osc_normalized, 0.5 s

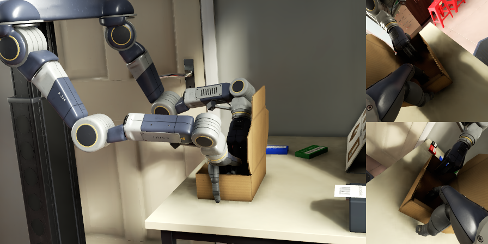R 527 23 16, 2 4 -100, -15 99 4, 74, tips 15 3 124, 24 91 125, 6 92 126, -10 40 67, -23 39 60. L 484 213 35, 2 6 -100, -23 97 6, 11, tips 15 -31 125, 23 -56 123, 6 -57 123, -10 -43 54, -22 -42 51. Base. Camera 1125 -1115 498, -52 83 -21, 85 51 -7

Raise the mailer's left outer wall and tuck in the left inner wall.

[0.003, 0.002, -0.002, 0.000, 0.000, 0.000, -0.53, 0.000, 0.000, 0.000, 0.000, 0.000, 0.000, -0.001, -0.006, 0.000, 0.000, 0.000, 0.000, 0.000, 0.000, 0.000, 0.005, 0.012, 0.112, -0.020, 0.000, -0.005, 1.00, -0.014, 0.105, 0.045, 0.006, -0.048, 0.018, 0.002, -0.048, 0.022, 0.000, 0.000, 0.000, -0.003, 0.000, -0.007, 0.000, 0.000, 0.000]
